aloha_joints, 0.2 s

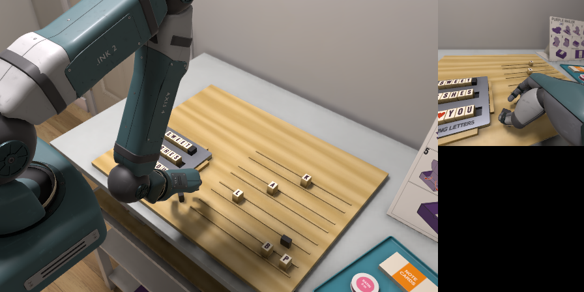R joints -3 68 141 -75 51, 403 55 868, 27 48 -83, 82 -57 -6, 18, tips 15 24 124, 15 70 125, 6 43 74. Torso joints 791. Base. Camera -41 -484 1627, 54 50 -68, 67 -74 -1
[-0.055, 1.188, 2.469, -1.307, 0.883, 0.19, 0.015, 0.024, 0.124, 0.015, 0.070, 0.125, 0.006, 0.043, 0.074, 0.791, 0.000, 0.000, 0.000]

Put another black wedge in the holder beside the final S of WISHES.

[-0.074, 1.133, 2.467, -1.227, 0.576, 0.19, 0.015, 0.024, 0.125, 0.016, 0.070, 0.125, 0.006, 0.043, 0.074, 0.791, 0.000, 0.000, 0.000]
